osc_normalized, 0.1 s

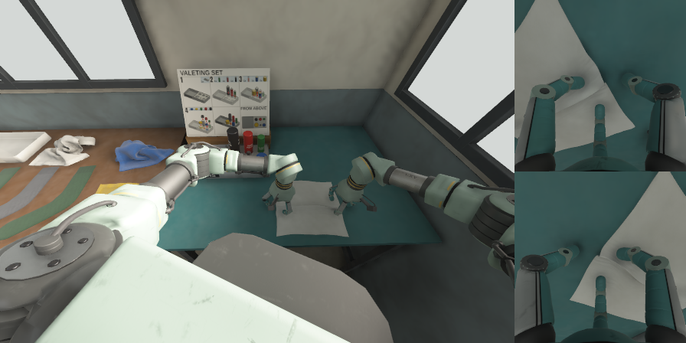R 549 -154 15, 0 1 -100, -37 93 1, 60, tips 0 -44 147, 30 19 147, -30 19 147. L 459 76 15, 0 0 -100, -36 93 0, 59, tips 0 44 147, 30 -18 146, -30 -18 146. Base. Head 22 50. Camera 97 29 652, 59 24 -77, 38 -93 0

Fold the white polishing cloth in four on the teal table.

[0.000, 0.000, 0.000, 0.000, 0.000, 0.000, 0.18, 0.000, 0.000, 0.000, 0.000, 0.000, 0.000, 0.000, 0.000, 0.000, 0.001, -0.002, -0.001, 0.000, 0.000, 0.000, 0.18, 0.000, 0.000, 0.000, 0.000, 0.000, 0.000, 0.000, 0.000, 0.000, 0.000, 0.000, 0.000, 0.000, 0.000]
